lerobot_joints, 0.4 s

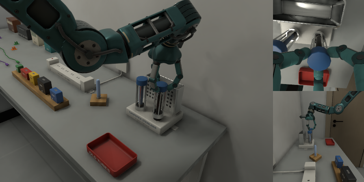R joints -26 33 74 40 -98 106, 485 274 1008, 0 0 -100, 33 -94 0, 32, tips 0 -24 151, 22 13 151, -21 12 151. Torso joints 832. Base. Camera 355 -341 1352, 7 86 -51, 100 -6 4
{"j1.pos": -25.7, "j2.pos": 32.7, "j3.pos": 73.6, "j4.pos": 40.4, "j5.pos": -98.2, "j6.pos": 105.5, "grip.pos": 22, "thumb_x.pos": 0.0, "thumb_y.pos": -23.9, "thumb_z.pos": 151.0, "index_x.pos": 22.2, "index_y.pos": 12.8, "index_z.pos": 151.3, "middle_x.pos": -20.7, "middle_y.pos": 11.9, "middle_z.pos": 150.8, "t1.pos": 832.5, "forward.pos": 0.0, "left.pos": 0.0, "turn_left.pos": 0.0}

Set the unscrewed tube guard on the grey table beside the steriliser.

{"j1.pos": -25.7, "j2.pos": 33.5, "j3.pos": 77.3, "j4.pos": 40.8, "j5.pos": -101.5, "j6.pos": 108.7, "grip.pos": 12, "thumb_x.pos": 0.0, "thumb_y.pos": 13.3, "thumb_z.pos": 125.7, "index_x.pos": -22.6, "index_y.pos": -13.1, "index_z.pos": 110.8, "middle_x.pos": 22.0, "middle_y.pos": -12.9, "middle_z.pos": 111.5, "t1.pos": 832.6, "forward.pos": 0.2, "left.pos": 0.0, "turn_left.pos": 0.0}
